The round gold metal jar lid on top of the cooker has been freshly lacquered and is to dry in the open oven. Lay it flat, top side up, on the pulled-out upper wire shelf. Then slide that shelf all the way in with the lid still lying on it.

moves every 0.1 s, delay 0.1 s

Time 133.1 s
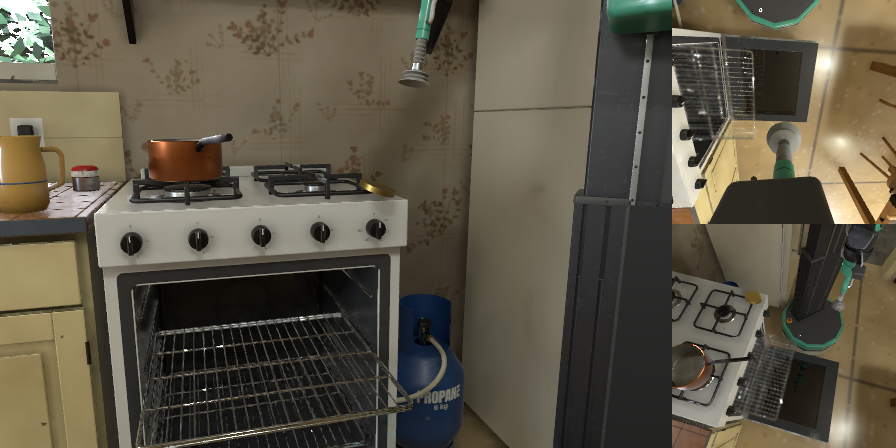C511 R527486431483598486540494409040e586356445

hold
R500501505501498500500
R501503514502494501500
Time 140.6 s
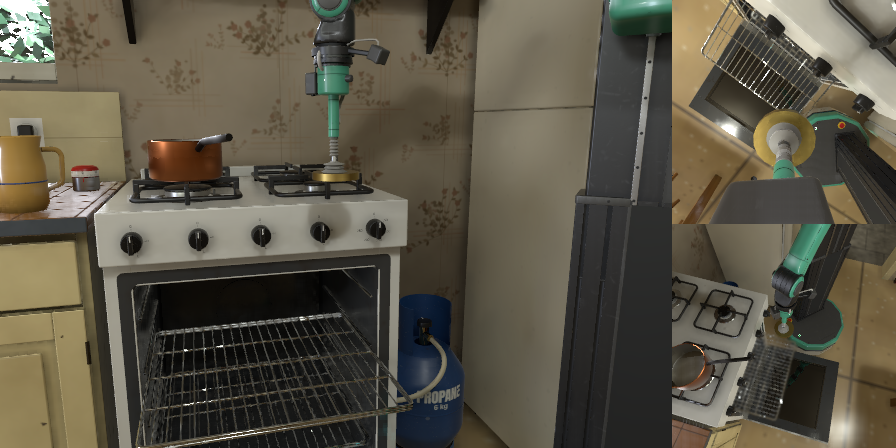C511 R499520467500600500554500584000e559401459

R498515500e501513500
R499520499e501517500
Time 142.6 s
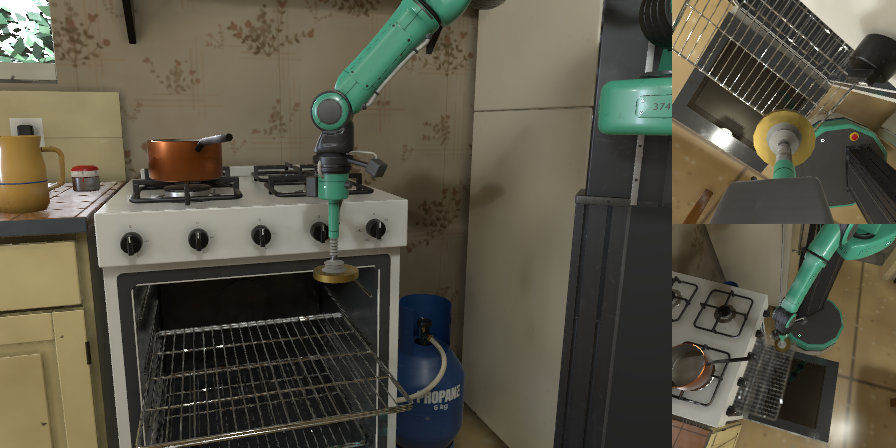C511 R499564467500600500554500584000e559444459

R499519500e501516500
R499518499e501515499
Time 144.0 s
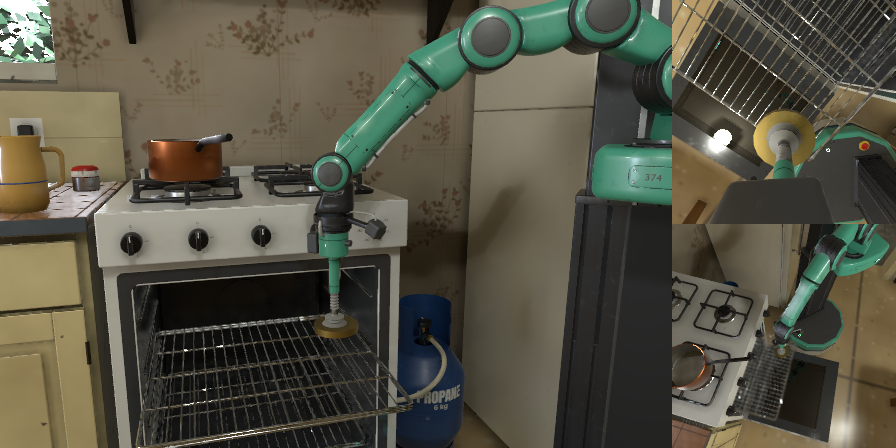C511 R499589467500600500554500584000e559469459

R499515500e501512499
R499514500e501512499
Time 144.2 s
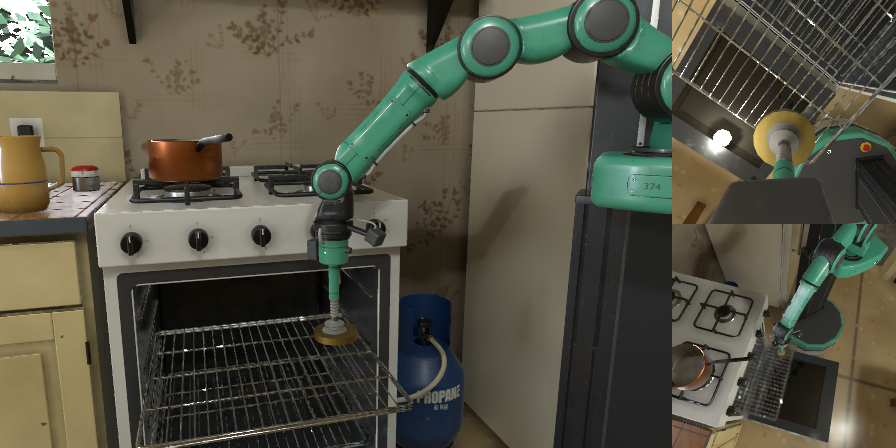C511 R499592467500600500554500584000e559472459

R498516499e500513499
R498514499e500511499
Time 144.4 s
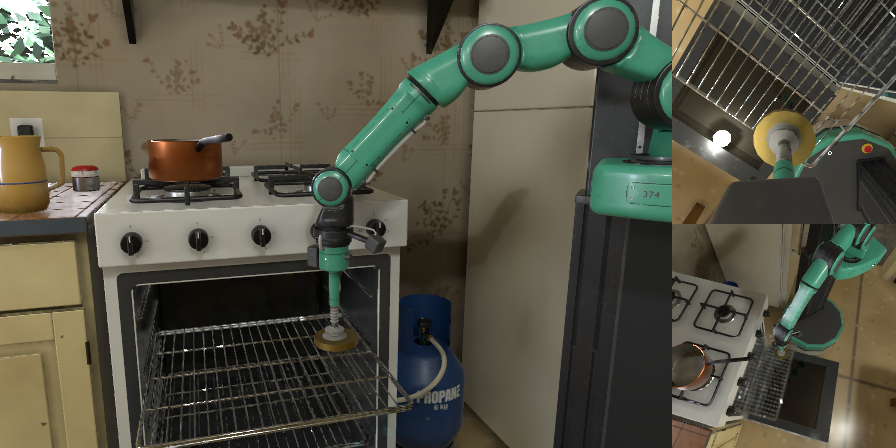C511 R499595467500600500554500584000e559475459

R499512500e501509499
R499512500e501509500
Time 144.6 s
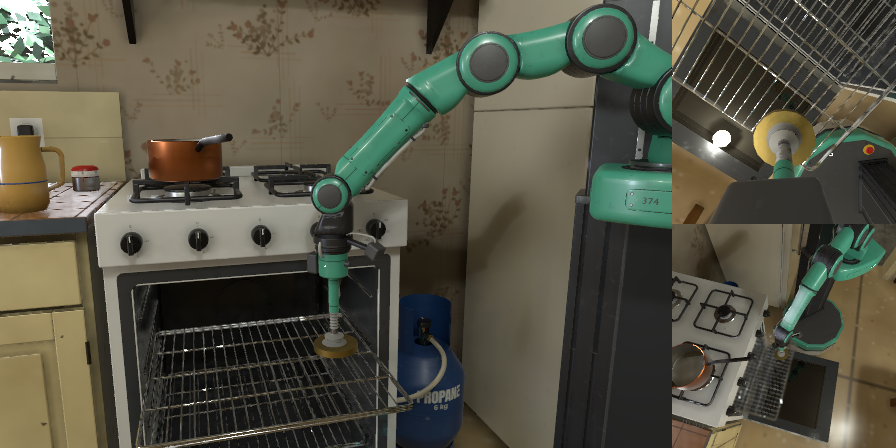C511 R499597466500600500554500584000e559478459

R499512500e501509500
R499511500e501508499
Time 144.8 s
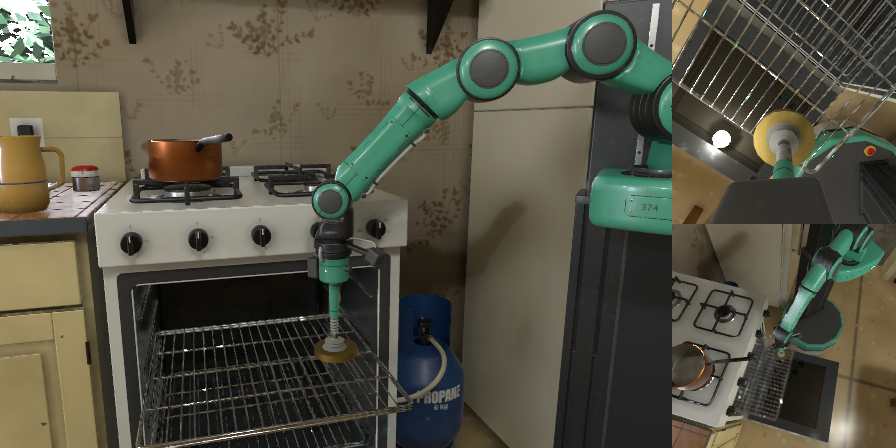C511 R499600467500600500554500584000e559480459

R499510500e501508499
R499509500e501507499
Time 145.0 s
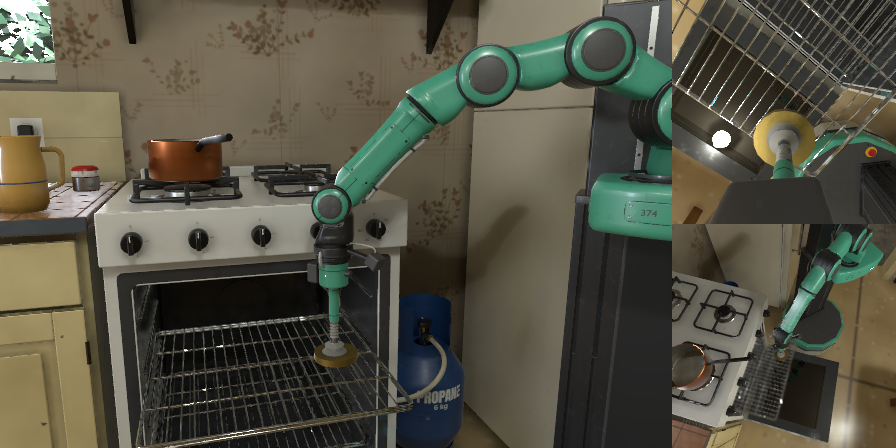C511 R499602467500600500554500584000e559483459

R499507500e501505499
Re501502499
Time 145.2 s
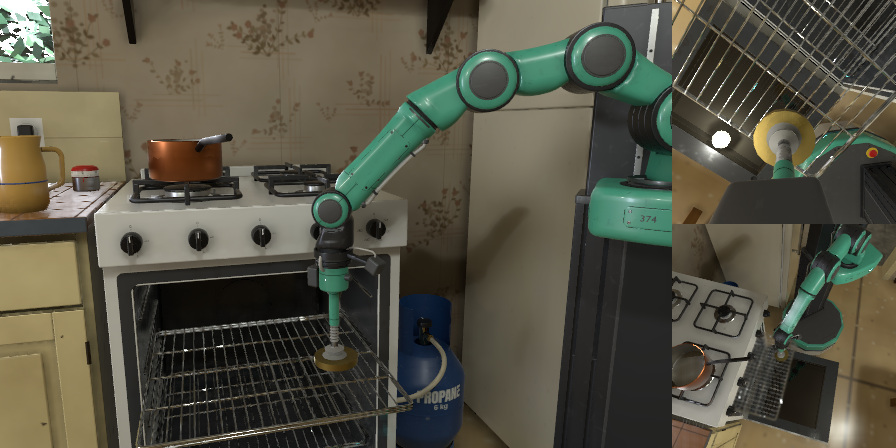C511 R499604467500600500554500584000e559484459

Re501500499
Re501499499
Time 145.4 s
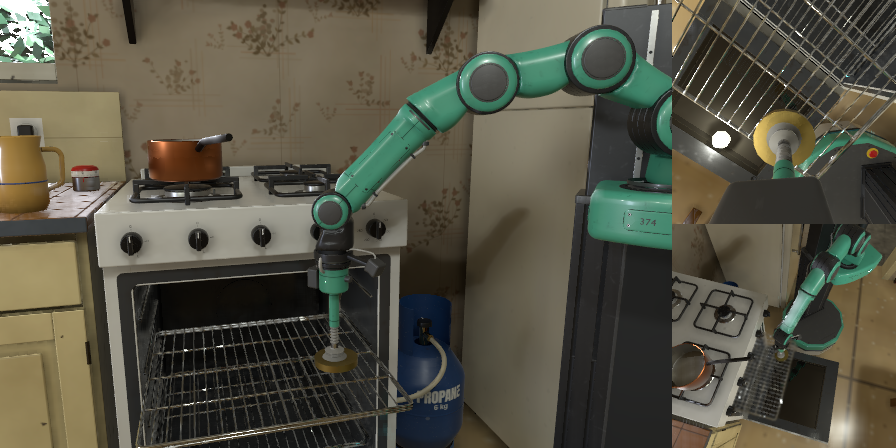C511 R499604467500600500554500584000e559485459

Re501499499
hold
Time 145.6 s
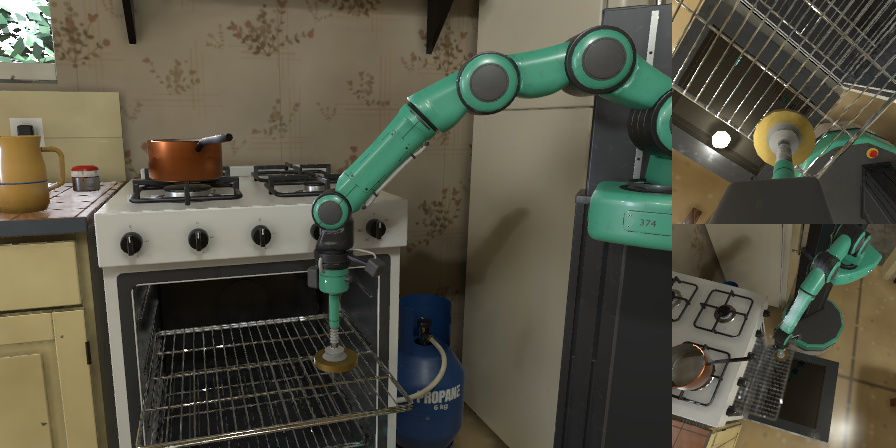C511 R499604467500600500554500584000e559485459

R499503500
R499513503
